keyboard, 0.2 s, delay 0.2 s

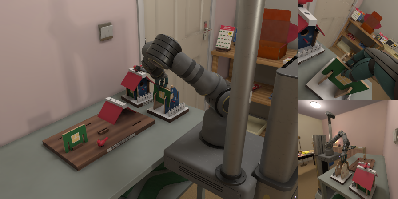R 34 546 1214, -10 98 18, 65 -7 76, 0, tips 13 34 104, 17 46 105, 1 45 104. Base. Camera 688, -1 45 90, 100 3 0

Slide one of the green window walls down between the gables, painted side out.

> a4 w2 k1 l3
